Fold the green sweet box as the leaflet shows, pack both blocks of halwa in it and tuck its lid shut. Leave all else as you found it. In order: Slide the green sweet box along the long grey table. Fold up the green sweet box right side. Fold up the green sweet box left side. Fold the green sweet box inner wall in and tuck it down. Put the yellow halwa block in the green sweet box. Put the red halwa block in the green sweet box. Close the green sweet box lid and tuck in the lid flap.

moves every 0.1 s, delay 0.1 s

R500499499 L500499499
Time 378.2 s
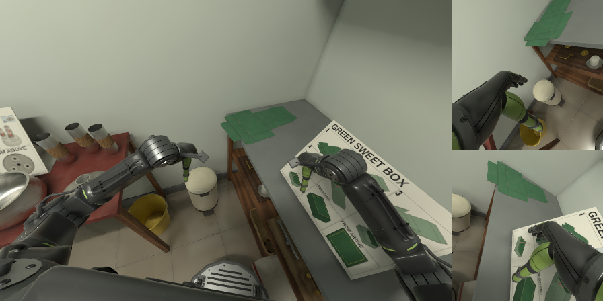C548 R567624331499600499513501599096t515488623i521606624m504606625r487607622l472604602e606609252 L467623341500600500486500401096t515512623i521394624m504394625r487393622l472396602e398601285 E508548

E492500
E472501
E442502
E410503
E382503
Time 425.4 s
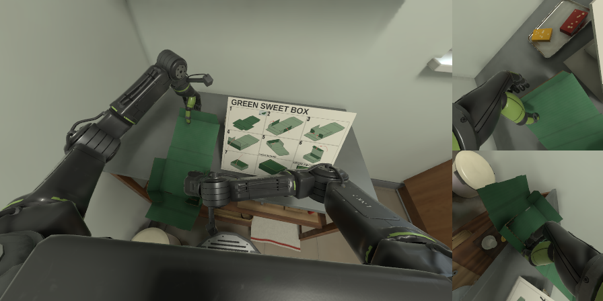C555 R479642308522583551402519511000t517541623i520552625m504549624r488546621l472549609e567601293 L467614370489593466476464410065t515493624i521413625m504413625r487413622l472410609e418581310 E505555

R500499494509501498500i499478489m500491495e493501500 L502490486494501502500
L501494493497500501500
hold
hold
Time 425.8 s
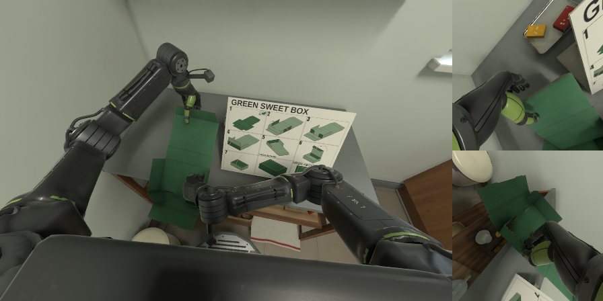C555 R479642307524577559403520514000t517540623i522552626m502549624r488545621l472549609e564602292 L468611366486591460476458413065t515493624i521413625m504413625r487413622l472410609e419579311 E505555

hold
L501499498
L501499497
L499500490
L497500484500501500500
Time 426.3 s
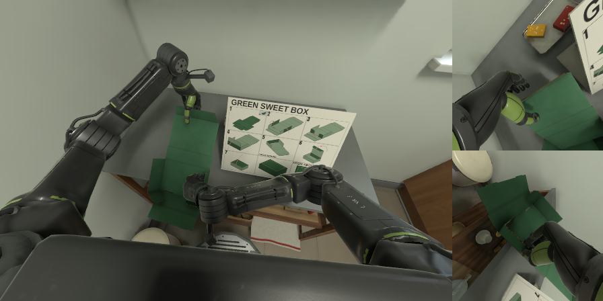C555 R479642307524577559403520514000t517540623i522552626m502549624r488545621l472549609e564602292 L468611366486590460476457413065t515493624i521413625m504413625r487413622l472410609e419579311 E505555

R500499500499500500500 L496500482
R501500501497500500500 L497501483
R502499502494500501500 L497501487
R502499504491500502500 L497502491500499500500
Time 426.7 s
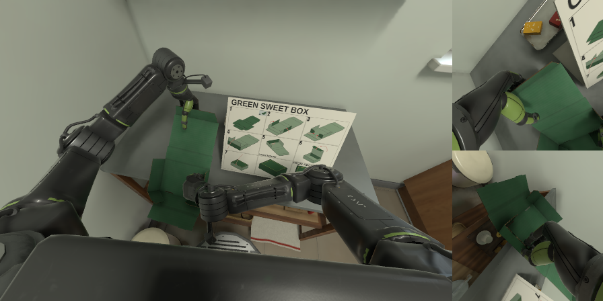C555 R479642307524578557403520513000t517540623i522552626m502549624r488545621l472549609e565602293 L466611359486591460475458413065t515493624i521413625m504413625r487413622l472410609e414581308 E505555

R502500506489500502500 L496502494501498499500
R502500508487500502500 L496502496501498499500
R503500508485500503500i497477488m503491494 L496503496502498499500
R503500508484500503500 L496504496504498499500
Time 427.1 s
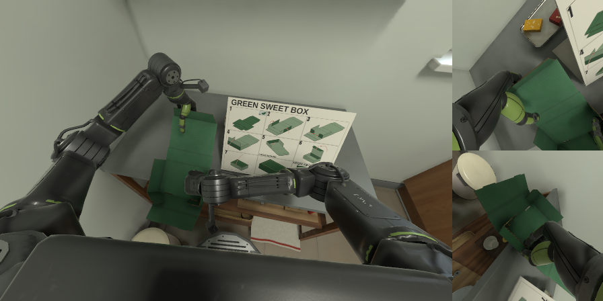C555 R479643309522587544402519510000t517540623i522552626m502549624r488545621l472549609e567600294 L464613357488591461477459412065t515493624i521413625m504413625r487413622l472410609e411583306 E505555

R502501507485500503500 L496505495505498498500
R502501507485501503500m502492495 L495506494505498498500l500501501
R503502507485501503500 L495506493506498498500
R503503507485501503500t502533482m500492496 L496506493506498499500l501502501
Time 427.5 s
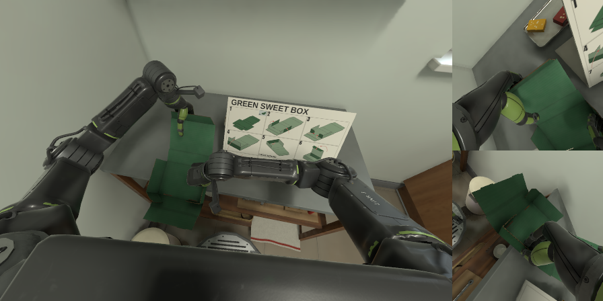C555 R480644312517596520401516505000t518540623i521552625m506549624r488546621l472549609e570597295 L462616355492594467479466408065t515493624i521413625m504413625r487413622l472410609e405586300 E505555

R503504507485501503500m498493497 L496506493505498499500
R502504507487501503500 L496505494505498498500
R501503508490502502500m500492495 L497503496505500498500
R500502509493503501500 L499500498505502499500l499501500
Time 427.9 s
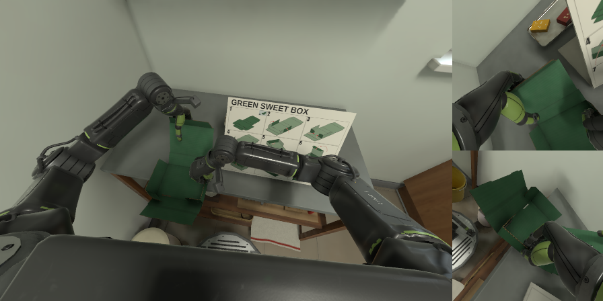C555 R480645315513599502401513503000t517540623i521552625m505550624r487547621l472549609e570597296 L460618353494596474480473406065t515493624i521413625m504413625r487413622l473411609e401588297 E505555

R499501511496504501500 L500497502505504499500
R498501513498506500500 L501496505504505499500
R498501513500507500500 L502496507503505499500l500501500
R497501513501507500500 L502496509502506499500
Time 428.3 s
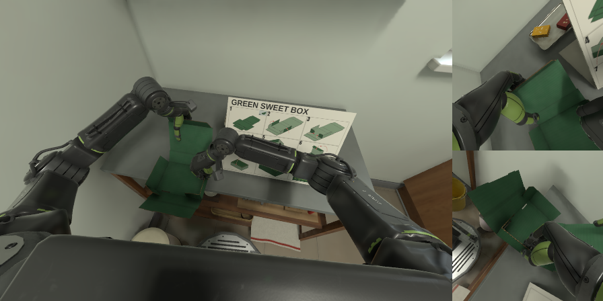C555 R479645320511599493401512509000t517540623i521551625m504550624r487547621l472549609e568596297 L460618355495598482474481405065t515493624i521413625m504413625r487413622l473415610e399588295 E505555

R497500514501506499500 L502496510501506500500l500498499
R497500514501506500500 L502496512501506500500l499495499
R499500511501506502500m501491496r502494497 L502496511500505500500l498494498
R501500508502505505500 L502496508500504500500l498494498
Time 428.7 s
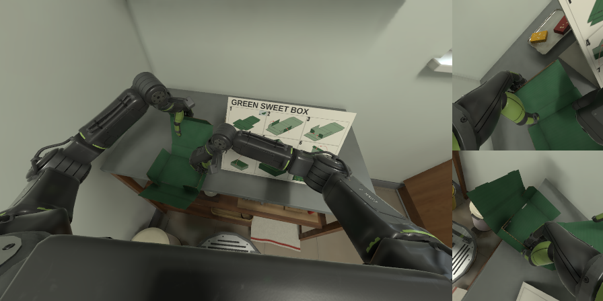C555 R478645325510599493402511516000t517540623i521551625m504550624r487547622l472549609e566596297 L460617360494598484466483407065t515493624i521413625m504413625r487413622l474416610e401587296 E505555

R504500504504504509500 L502497504l498494498
R506501500505502513500e522510488 L502498502501501500500
R508502497506501515500 Ll498493497e499496502
R508503496507500516500 Ll499494497
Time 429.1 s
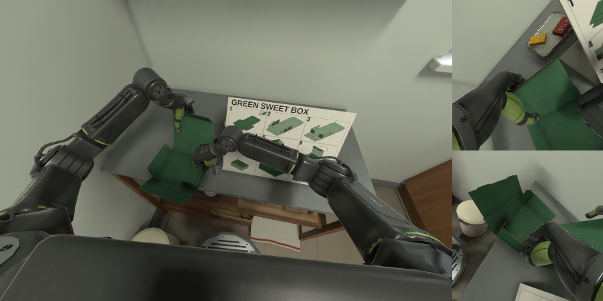C555 R478645328497600497402498521000t517540623i521551625m504549624r488547622l472549609e571598294 L461616362493598484463483409065t515493624i521413625m504413625r487413622l472410609e402587298 E505555

R508504496507500516500 L500499499500500500500l500499499
R508504496507500516500 Ll500501500
R507505496506500516500
R506505496506500517500 Ll499498499
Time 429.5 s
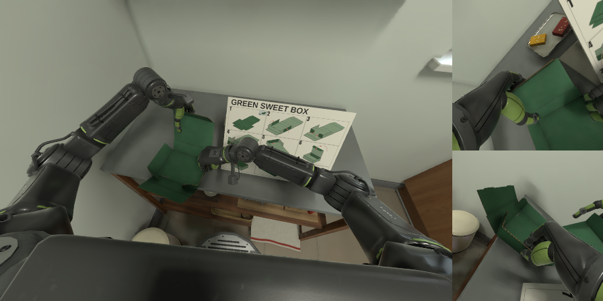C555 R480645327474596508406473520000t517540623i521551625m504549624r488547622l472549609e582604285 L460616363493599484462483409065t515493624i521413625m504413625r487413622l473411609e401585298 E505555

R506506496507500517500 Ll499498499
R505506496507500517500
R503506497506500516500i498478488m501490494 Ll499497499
R502505497506500516500
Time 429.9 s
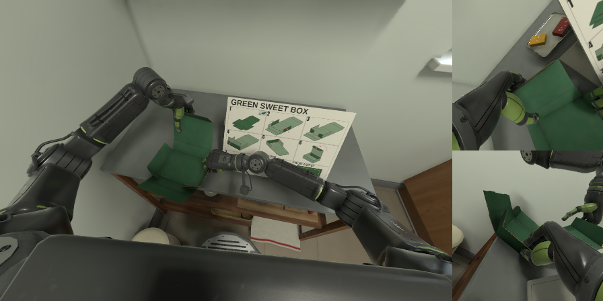C555 R481646327451585516416448516000t517540623i521551625m504549624r488547621l472549609e588609276 L460616363493599484462483409065t515493624i521413625m504413625r487413622l473412610e401585298 E505555

R501505497507500516500 Ll500496499
R501504498507501515500i499479489m503489493 Ll500496498
R500502498504501510500
R500500498 Ll500500499
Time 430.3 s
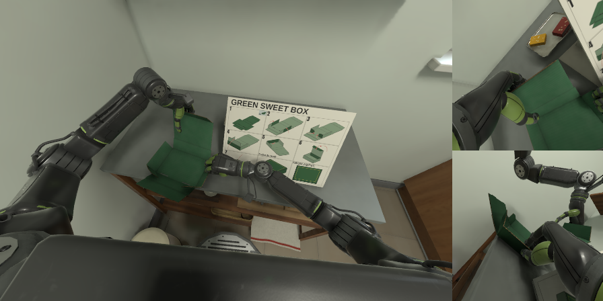C555 R482647327433570524430430510000t517540623i520551625m503549624r488547621l472549609e582620262 L460616363493599484462483409065t515493624i521413625m504413625r487413622l472409608e401585298 E505555

R500499499m500492496r500495497 Ll500502501
R500499499500500501500
Ll500500501
Ll500503501
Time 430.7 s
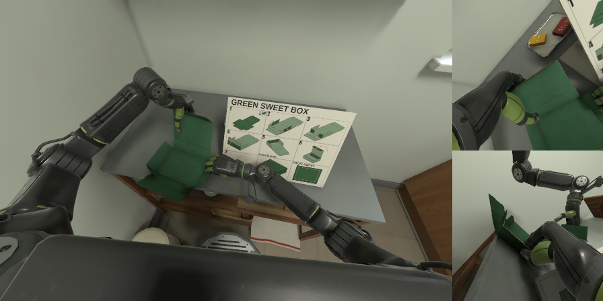C555 R482647327431567525432427510000t517540623i520552625m505549624r487547621l472549609e580621259 L460616363493598484462483409065t515493624i521413625m504413625r487413622l472408608e401585298 E505555

hold
hold
R500499498 Ll501502500
L500499498l501502500
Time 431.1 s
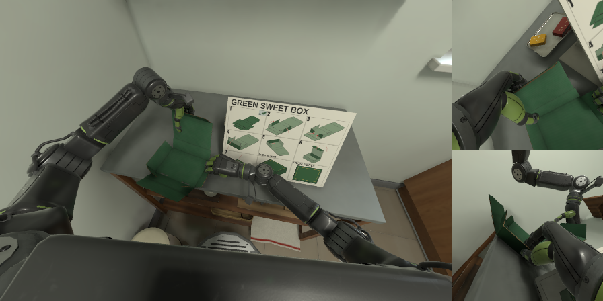C555 R481647327430567525433427510000t517540623i520552625m504549624r487547621l472549609e580621259 L460616363493599484462483409065t515493624i521413625m504413625r487413622l473414610e401585298 E505555

Ll500499500
L501499498l499495499
hold
Ll499496498
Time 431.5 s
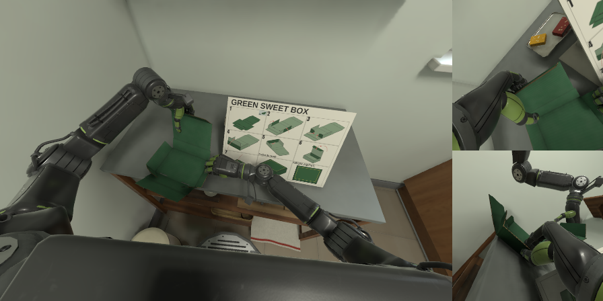C555 R481647326430567525433427510000t517540623i520552625m504549624r487547621l472549609e580622259 L460616362493599484462483409065t515493624i521413625m504413625r487413622l473413610e401585298 E505555

Ll498495498
L498497493
Ri499478488m501491494r502494497 L493493483501501500500l498494498
L488491474l499496498
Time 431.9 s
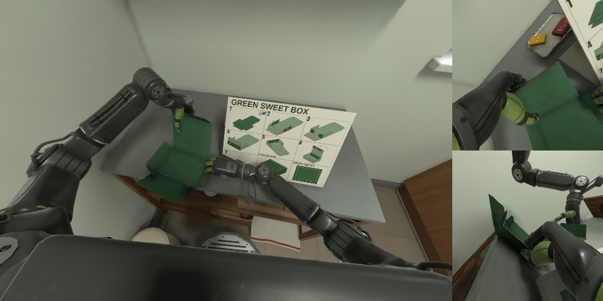C555 R481647326430567525433427510000t517540623i520552625m504549624r487547621l472549609e580622259 L460616362493599484462483409065t515493624i521413625m504413625r487413622l472411609e400585297 E505555

Rm499492496 L487491471501501500500l499495498
Ri499479489m497495498 L487492470501501499500l499498498
Rm498494497 L487495469l500499500
Rm500490495 L487498468l500501500
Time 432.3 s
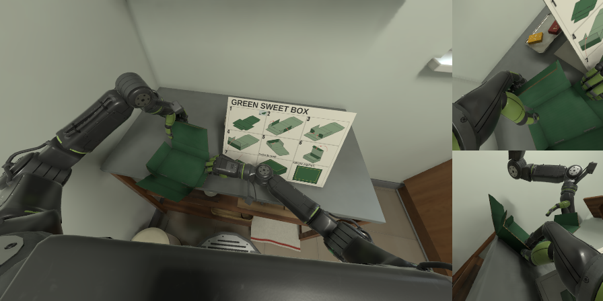C555 R481647326430567525433427509000t516540623i520552625m504550624r487547621l472549609e580622259 L454612349494599487461485409065t515493624i521413625m504413625r487413622l472409609e389583287 E505555

L487500467500500500500
Rm501490494 L487502467
Rm503488492 L487506466499500501500
L488510468498500501500
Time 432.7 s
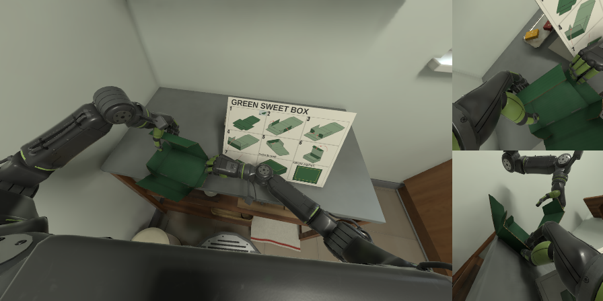C555 R481647326430567525433427509000t516540623i520552625m502549624r488547621l472549609e580622259 L449613337494599487461486409065t515493624i521413625m504413625r487413622l472410609e381580278 E505555

L488513469497500501500
Rm500492495 L489516471497500501500
Rm499493496 L489520472498500501500
L490521473498500501500
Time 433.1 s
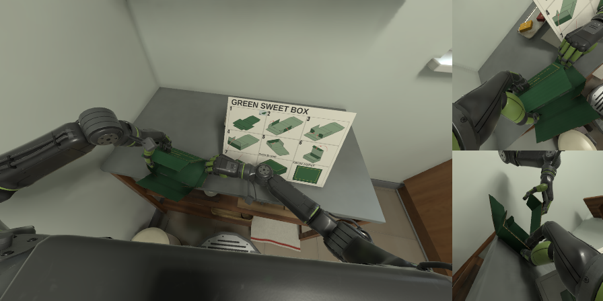C555 R481647327430567525433427509000t517540623i520551625m505549624r488546621l472549609e580622259 L443618324493598484461482410065t515493624i521413625m504413625r487413622l472410609e374573267 E505555

Ri499478488m501490494 L491520476498500501500
L495513485
L499503496
Ri499479489m503489493 L505491509
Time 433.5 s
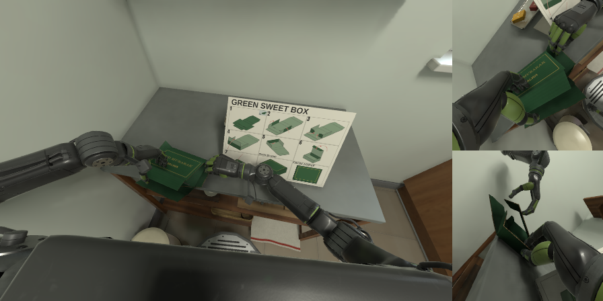C555 R482647327430567525433427509000t517540623i520551625m503549624r488546621l472549609e580622260 L439627315492598482461480410066t515493624i521413625m504412625r487413622l472410609e370566259 E505555

L510480521502500499500m499501500
L514474529503500499500
Ri499478488m503488493 L515474532503500499500
L516478534
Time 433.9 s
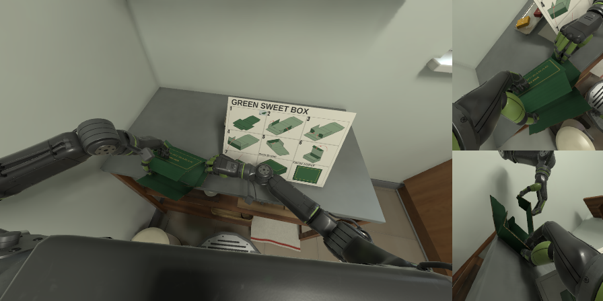C555 R482647327430567525433427509000t517540623i521552625m502549623r488546621l472549609e580622260 L442620323493598484461482410065t515493624i521413625m504413625r487413622l472410609e373573265 E505555

L517483535502500500500m501500500
Ri499478489m501491495 L517488535
L516492535501500500500
Rm500493496 L516496534
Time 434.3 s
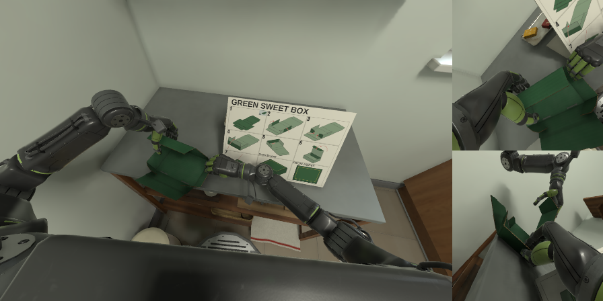C555 R481647327430567525433427510000t517540623i520552625m505549624r488546621l472549609e580622259 L449613338494599486461485409065t515493624i521413625m504413625r487413622l472410609e383582280 E505555

Ri498477488m499494497 L516500533
L513502532500500500500
Ri498477487m500492495 L508504532
L501504532500500500500
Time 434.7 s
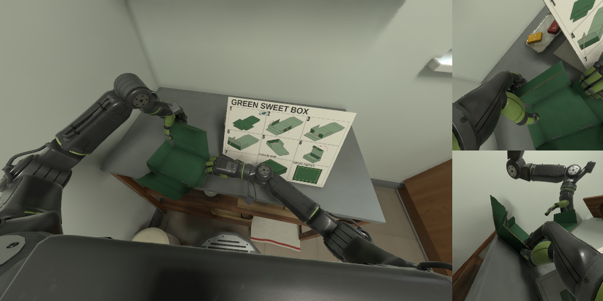C555 R481647326430567525433427510000t517540623i521552625m505549624r488546621l472549609e580622259 L455613353494599485460484410065t515493624i521413625m504413625r487413622l472410609e394585291 E505555

L495503532500500501500
Ri499477488m499494497 L486501530
L478500528501500500500
L467498524
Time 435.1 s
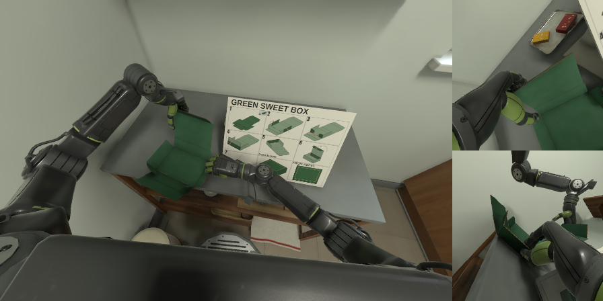C555 R481647326430567525433427510000t517540623i520552625m505549624r488546621l472549609e580622259 L452615369493599484460483410065t515493624i521413625m504413625r487413622l472410609e400584298 E505555

R500499499t503532483i500478489m500492496 L458495520503500499500
L463495514
L482497505
L497498500501500500500
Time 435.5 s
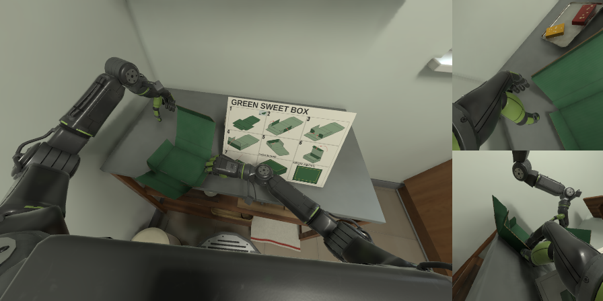C555 R481647326430567525433427510000t517541623i519552625m505550624r488545621l472549609e580622259 L438614376494599486460485409065t515493624i521413625m504413625r487413622l472410609e397582296 E505555

hold
hold
hold
R499498500497500493500 L487500479503505498500t500506500i500494500m500494500r500494500l501498499e478498479
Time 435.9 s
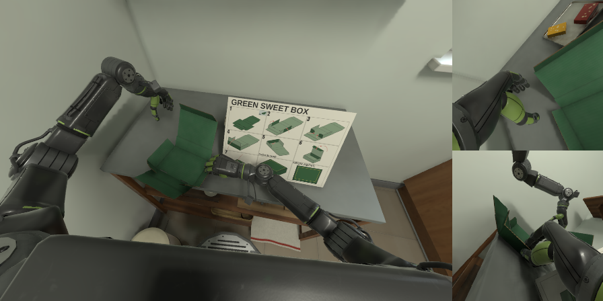C555 R481647326430567525433427509000t517541623i519552625m506550624r488545620l472549609e580622259 L437614377494599487460486409065t515493624i521413625m504413625r487413622l472410609e396582296 E505555

R498496500494500486500 L474500460505510496500t500508500i500492500m500492500r500492500l501496499
R499495500493500484500 L467499451506512496500
R499496499493500484500e517461546 L469499451506513496500l500497499
R499496500493500484500i500477488m499492495r501497498e509460545 L471500451506514496500l499498499
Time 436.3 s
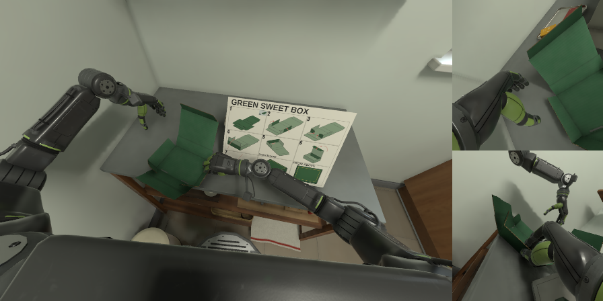C555 R481646326442579520422439514000t517541623i519552625m506549624r488545620l473549609e587613270 L428614364497600494450493414079t515500624i521406625m504406625r487405622l473406607e383579281 E505555

R499496501493500484500e499469535 L475502453506514497500
R497496501492501484500e490480526 L479503454505515498500
R496497501492501484500i499476487m501490494r500498499 L483505455505516499500
R495497502493501483500 L487507457505517499500
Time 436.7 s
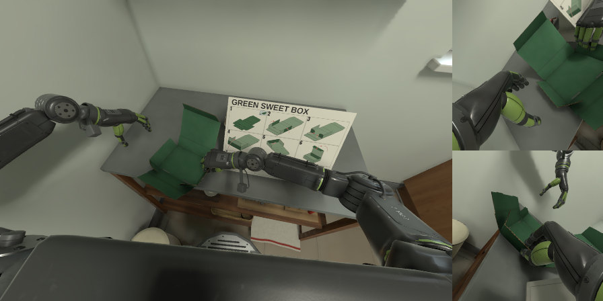C555 R481646327465593511409464519000t517541623i520553626m504549623r488545620l473549609e587599288 L416616343502600504430504428081t515501624i521405625m504405625r487405622l473407608e368553255 E505555

R494497502493500483500m500492496 L490509459505517501500
R493498502493500483500m497495498 L493511461505517502500
R493498502493500484500 L496513461504518502500
R494498503494500485500i498476487m500492495 L498514462504519503500
